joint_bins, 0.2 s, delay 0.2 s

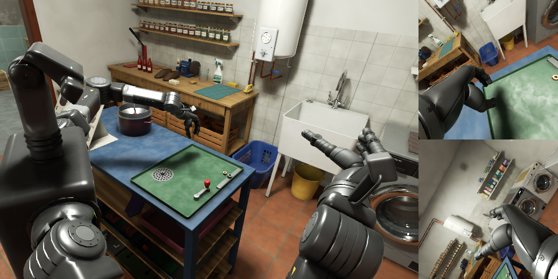R joints 52 68 -5 103 -81 43 -95, 489 -332 1398, 36 92 15, 93 -36 1, 96, tips 15 -12 123, 21 106 124, 4 106 125, -13 107 122, -28 104 102. L joints 113 65 -117 95 65 -57 71, 557 411 1016, 10 -11 -99, -87 -48 -4, 37, tips 15 -21 124, 24 -73 125, 7 -73 126, -10 -41 66, -21 -39 59. Torso joints 313. Base. Camera 79 -562 1591, 45 75 -48, 88 -47 8

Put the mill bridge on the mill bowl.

128 128 128 128 128 128 128 255 128 128 128 128 128 128 128 128 128 128 128 128 128 128 128 118 111 133 117 138 141 106 99 128 128 128 128 128 128 128 128 128 128 128 128 128 128 128 128 128 128 128
